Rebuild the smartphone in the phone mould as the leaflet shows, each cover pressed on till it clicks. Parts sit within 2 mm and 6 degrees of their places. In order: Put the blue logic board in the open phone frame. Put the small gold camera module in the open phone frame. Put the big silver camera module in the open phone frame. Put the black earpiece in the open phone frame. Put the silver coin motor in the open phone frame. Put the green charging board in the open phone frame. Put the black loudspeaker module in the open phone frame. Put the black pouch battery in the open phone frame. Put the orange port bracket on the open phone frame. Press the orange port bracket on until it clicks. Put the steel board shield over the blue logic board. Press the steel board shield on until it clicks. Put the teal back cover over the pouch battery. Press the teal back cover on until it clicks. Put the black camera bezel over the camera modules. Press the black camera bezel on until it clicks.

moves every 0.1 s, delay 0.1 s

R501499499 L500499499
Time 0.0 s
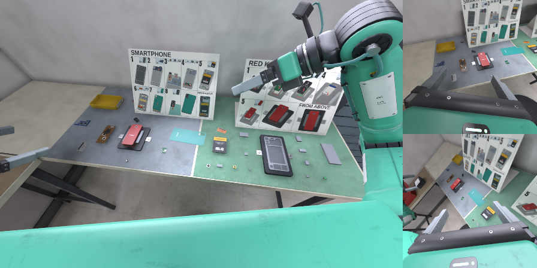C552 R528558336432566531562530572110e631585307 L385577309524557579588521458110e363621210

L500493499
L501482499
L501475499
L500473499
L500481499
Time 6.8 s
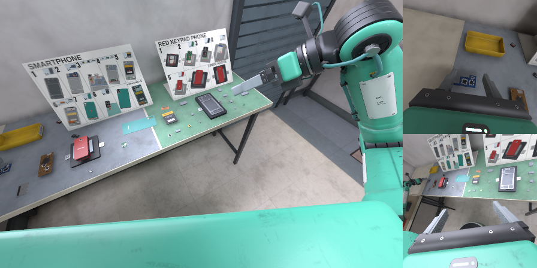C552 R528558336432567531562530572110e631585307 L299623314464565567588500547064e358604193

hold
hold
hold
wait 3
L501504500501500500500
L500510501
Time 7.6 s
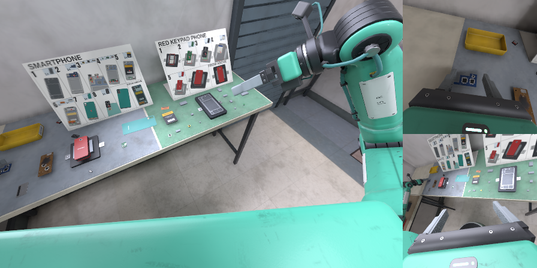C552 R528558336432567531562530572110e631585307 L299625314464564567588500547064e359605193

L500513502501500500500e500502501
L500512501
L501510500
L501506499
L501503499
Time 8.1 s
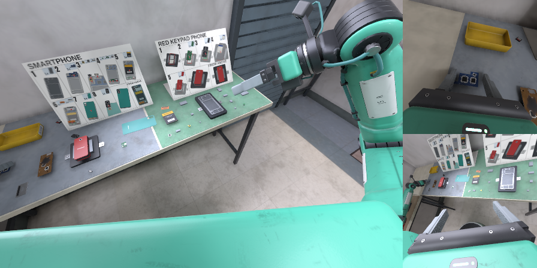C552 R528557336432567531562530572110e631585307 L299632315464564568588500547064e359606193

L501500499
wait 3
L501498499500500500497
hold
L501498499500500500497
hold
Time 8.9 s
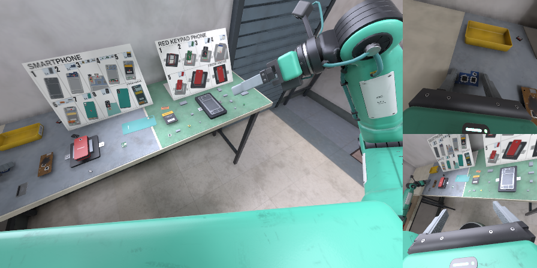C552 R528557336432567531562530572110e631585307 L299632315464564568588500547058e359606193

L500499499500500500497
hold
L501498499500500500497
hold
L501499500500500500497
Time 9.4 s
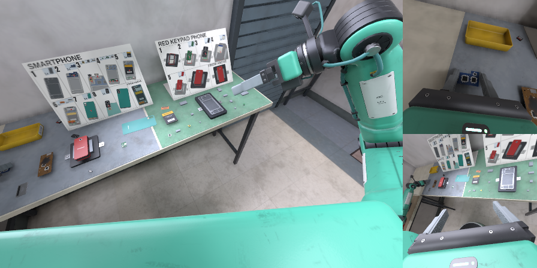C552 R528557336432567531562530572110e631585307 L299632315464564568588499547052e359606193

hold
L501499499500500500497
hold
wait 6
L502484500
L507469503
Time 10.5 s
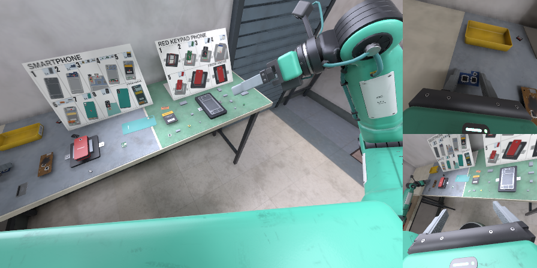C552 R528557336432567531562530572110e631585307 L299632315464564568588499547049e359606193

L521465511
L535471518
L545481523e494498511
L549491525e494499513
L550496526e493501517
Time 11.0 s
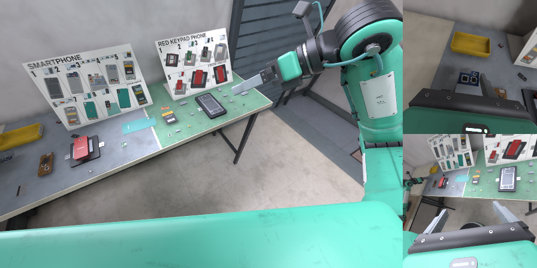C552 R528558336432567531562530572110e631585307 L313619322464564568588500547049e357604197

L551497526e491501521
L551497526e490499524
L551497526e489497528
L551498526e488496532
L551498526501501499500e489496536
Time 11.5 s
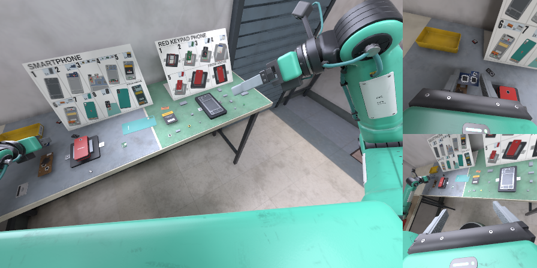C552 R528558336432567531562530572110e631585307 L343618338464564568588500547049e351604212

L551497526e491498541
L551497525e497506546
L551498525500501500500
L552498526
L552497526
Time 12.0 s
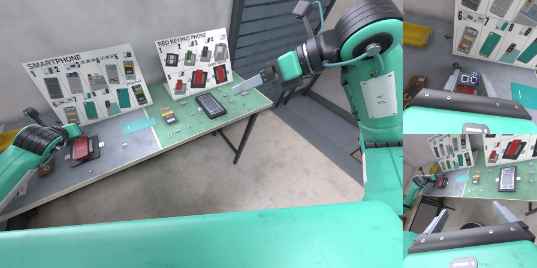C552 R528557336432567531563530572110e631585307 L367617351464564568588500548049e350607232

L552497526e522522553
L552497526e509496555
L552497526e499476557
L550498525500501500500e501472557
L550499524e510477556
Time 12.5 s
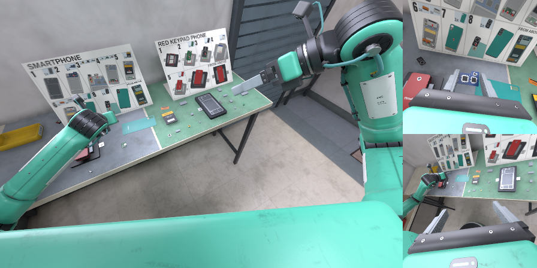C552 R528558336432567531562530572110e631585307 L395617365463564568588500548049e357610262

L550498524e518482554
L550498525500501499500e524486552
L550498525e529490549
L550498525e534492546
L550498524e538492543
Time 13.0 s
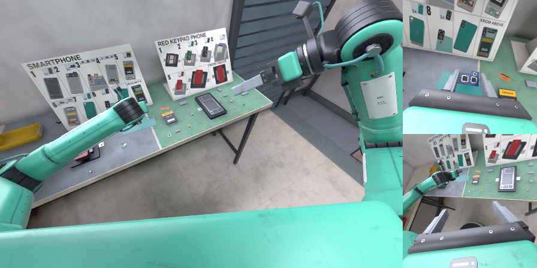C552 R528558336432567531562530572110e631585306 L422616379464564568588499547049e368601291

L550498524e538487542
L550498524e538478542
L550498524500501500500e538469541
L550498524e540465538
L549498524e544464535
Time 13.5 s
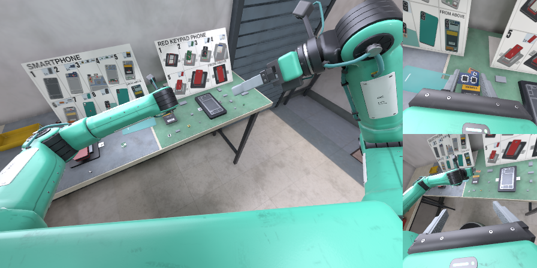C552 R527558335432567531562530572110e630585306 L450616393464564568588499547049e388591313

L549498524e547464531
L549499524e551465527
L549498525e553472521
L549498525500501499497e556486515
L550499524e558490510
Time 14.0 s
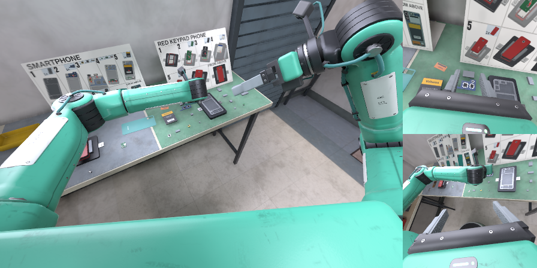C552 R527558335432566531562530572110e630585306 L477616408464564568588499547047e414572329

L549501523500500500497e562489506
L535501516500500500500
L514501506500501499497
L500501500
L497500498500501499497
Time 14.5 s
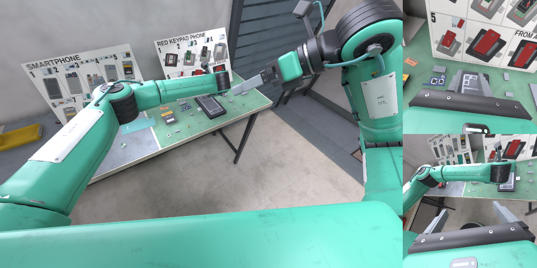C552 R527558335432566531562530572110e629585306 L496616418464564568588499547038e438568332

L499500498500500500500
L500500499500500500497
hold
L498499498500500500497
L498499498
